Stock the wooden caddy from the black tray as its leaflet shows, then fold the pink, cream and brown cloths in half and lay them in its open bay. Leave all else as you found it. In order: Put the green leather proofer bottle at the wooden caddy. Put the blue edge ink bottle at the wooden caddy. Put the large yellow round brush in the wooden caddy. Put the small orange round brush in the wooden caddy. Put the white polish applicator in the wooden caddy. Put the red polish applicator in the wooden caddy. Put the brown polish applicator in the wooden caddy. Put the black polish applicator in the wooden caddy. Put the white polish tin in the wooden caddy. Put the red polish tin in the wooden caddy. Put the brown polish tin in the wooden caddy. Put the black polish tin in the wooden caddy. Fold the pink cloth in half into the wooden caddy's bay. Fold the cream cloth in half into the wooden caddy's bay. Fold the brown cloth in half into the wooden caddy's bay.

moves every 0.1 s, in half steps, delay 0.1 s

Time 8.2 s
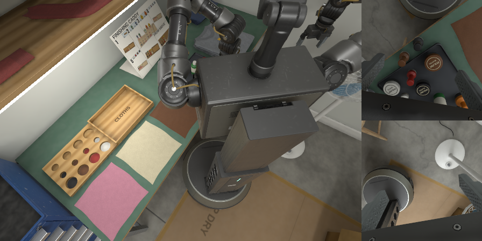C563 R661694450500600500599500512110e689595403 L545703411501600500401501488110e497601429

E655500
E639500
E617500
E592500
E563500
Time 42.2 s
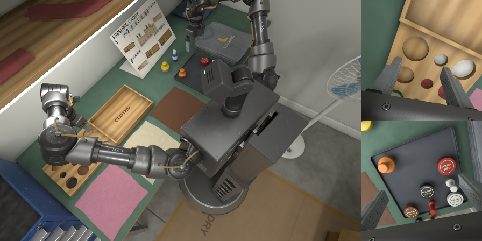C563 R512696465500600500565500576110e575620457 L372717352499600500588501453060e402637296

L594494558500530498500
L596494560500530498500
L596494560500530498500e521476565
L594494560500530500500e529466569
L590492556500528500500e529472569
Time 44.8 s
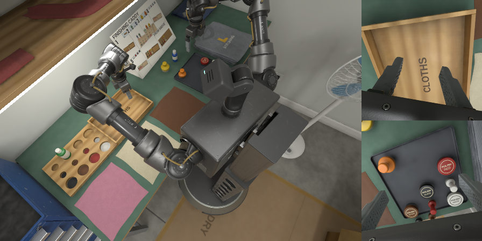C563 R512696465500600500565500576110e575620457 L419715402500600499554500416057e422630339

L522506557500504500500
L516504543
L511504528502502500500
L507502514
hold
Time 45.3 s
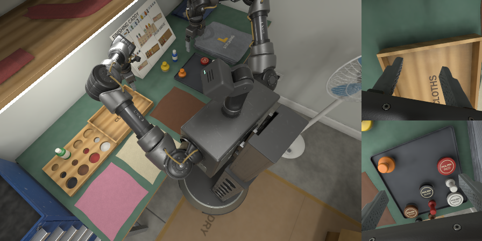C563 R512696465500600500565500576110e575620457 L423716413500600500552500414057e429632349

hold
hold
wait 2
L500502494
hold
hold
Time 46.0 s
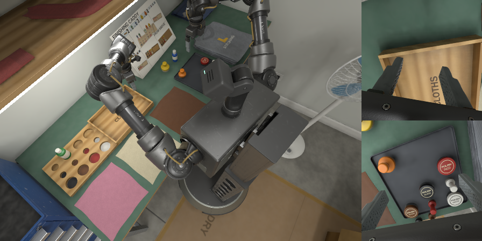C563 R512696465500600500565500576110e575620457 L422716413500600500552500414057e429632349

hold
B499500500
B491500500
B478500500
B470500498
L509496488 B474500496
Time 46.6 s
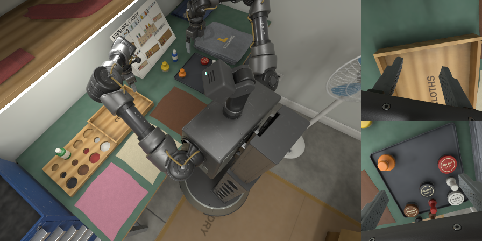C563 R515696459501600500565500576110e579621452 L426716406501600500552500415057e434632343

B485500494
B497500491
B501500483
B501500473
R504492488 L502494490 B501500463
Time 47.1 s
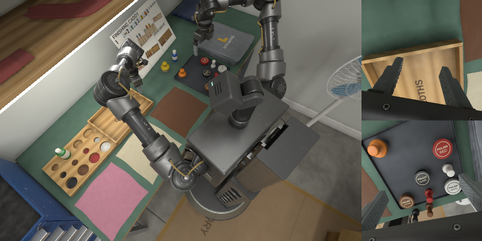C563 R525697460500600499568501573110e593622448 L434717411500600499548499412057e441632350

R506494490 L504494492 B501500453
R508504504 B500500442
L509506509 B500500433
R508504503 L508502503 B500500427
B500500425
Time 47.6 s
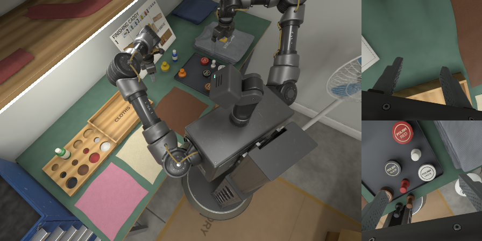C563 R557697462500600499582500557110e623622437 L457717434500600499529499404057e453633375

B500500424
B500500424
B500500426
B500500430
R504500495 B500500437
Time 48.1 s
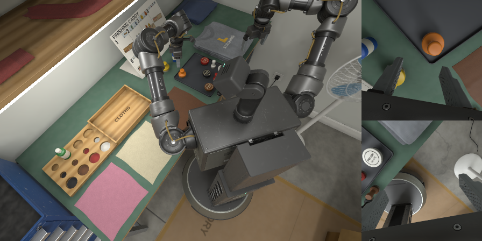C563 R598696456500600500595500531110e655622413 L495716457500600500500500400057e474632402

B499500444
B499500455
R500502500 B499500465
L499502498 B499500476
B499500489
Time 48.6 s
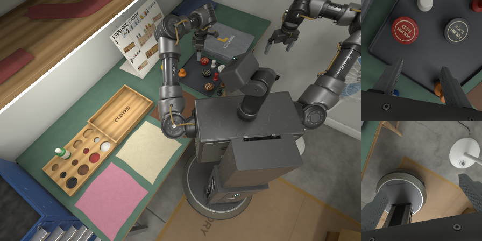C563 R624696446500600500599500514110e669622396 L522716465500600500482500402057e490632414

R497500497 L496500495
hold
hold
R506502498
hold
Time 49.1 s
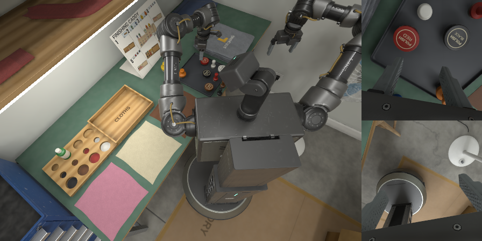C563 R624696445500600500599500513110e670622395 L523716465500600500481500402057e489632414

hold
hold
R500502497 L499500498
L491500502
L481502505
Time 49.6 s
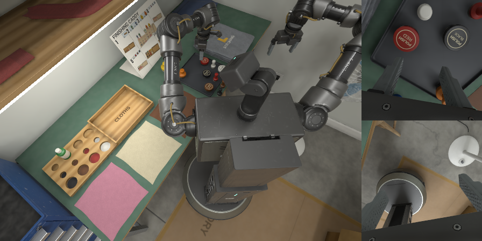C563 R624696445500600500599500513110e669622395 L522716466500600500481500402057e489632414

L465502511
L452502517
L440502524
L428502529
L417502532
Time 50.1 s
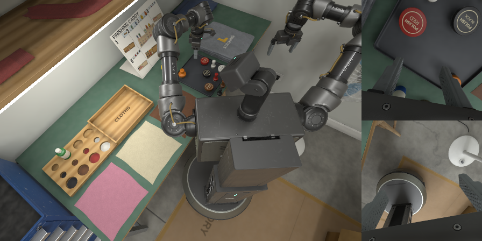C563 R624696445500600500599500513110e669622395 L511716470500600500481500402057e483633414

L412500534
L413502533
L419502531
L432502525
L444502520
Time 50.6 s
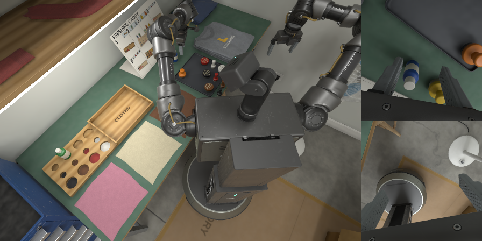C563 R624696445500600500599500513110e669622395 L489717479500600499481499402057e479636415

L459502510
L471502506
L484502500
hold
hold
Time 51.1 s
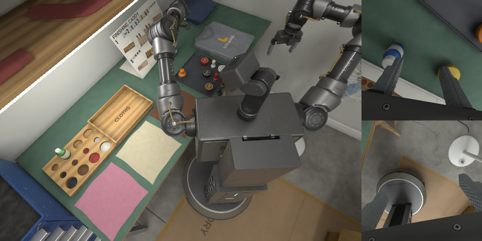C563 R624696445500600500599500513110e670622395 L481716483500600500481500402057e479637416

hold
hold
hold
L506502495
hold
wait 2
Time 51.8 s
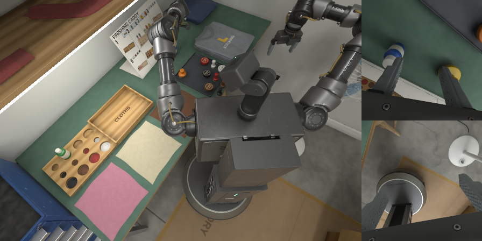C563 R624696445500600500599500513110e669622395 L481716483500600500481500402057e480638416

B501500500
B509500500
B523500500
L503508497 B533500500
B532500500
B523500500
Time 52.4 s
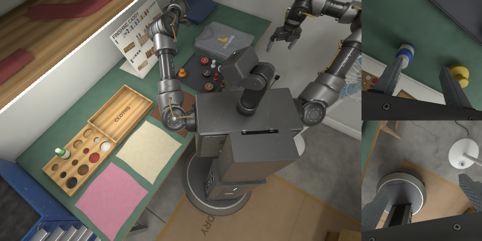C563 R624696455500600500599500513110e669622407 L481717493500600500481500402057e479638427

hold
hold
hold
hold
hold
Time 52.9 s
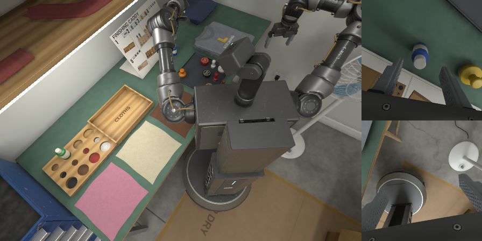C563 R624695457500600501599500513110e669622409 L481715496500600501481500402057e479637429

hold
hold
hold
hold
hold
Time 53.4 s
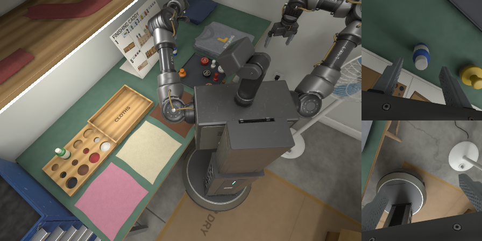C563 R624696458500600500599500513110e669622409 L481716497500600500481500402057e479637430

R503504500
R500502497 L501510494500500500497
L501522494
L499538496
L497552497
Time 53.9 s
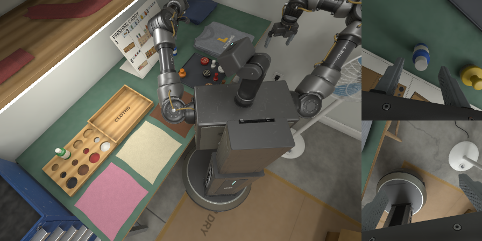C563 R624696458500600500599500513110e669622409 L481719497500600500481500402054e478640431

R503504500 L497560497
L500560497
L503556495
L502548493
L502536493
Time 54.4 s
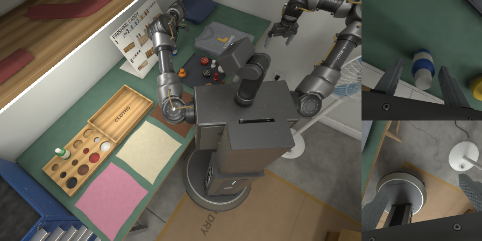C563 R623696459500600500599500513110e669622409 L480734498500600500481500402054e476647433

L501520494
hold
hold
hold
hold
L502502493500500500494
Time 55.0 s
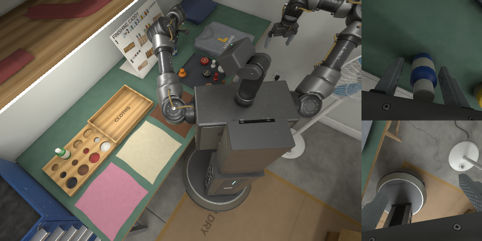C563 R624696459500600500599500513110e669622409 L480736498500600500481500402054e475649433

hold
hold
L503500495500498500494
hold
L502502493500500500494
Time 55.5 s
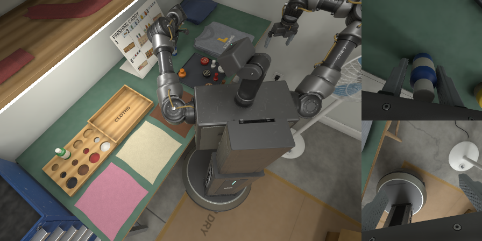C563 R623696459500600500599500513110e669622409 L480736498500600500481500402042e475649433

L502502493
L502502493500500500494
hold
L503502495500500500494
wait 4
L504490492
